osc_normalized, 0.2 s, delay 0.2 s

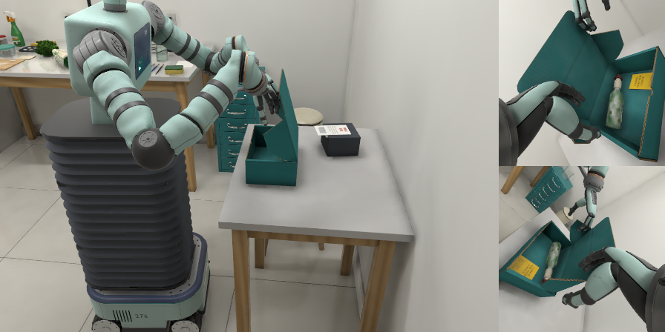R 482 -187 976, 26 -2 -97, 37 93 8, 56, tips 13 5 105, 18 74 106, 4 73 105. L 481 41 930, 19 -3 -98, -77 62 -16, 54, tips 12 -6 104, 18 -72 105, 4 -73 105. Base. Camera 445 -1207 1420, -2 86 -51, 100 1 -1

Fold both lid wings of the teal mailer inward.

[0.000, 0.000, 0.000, 0.000, 0.000, 0.000, -0.38, 0.000, 0.000, 0.000, 0.000, 0.000, 0.000, 0.000, 0.000, 0.000, 0.014, 0.039, 0.055, 0.051, -0.022, -0.223, -0.36, 0.000, 0.000, 0.000, 0.000, 0.000, 0.000, 0.000, 0.000, 0.000, 0.000, 0.000, 0.000]
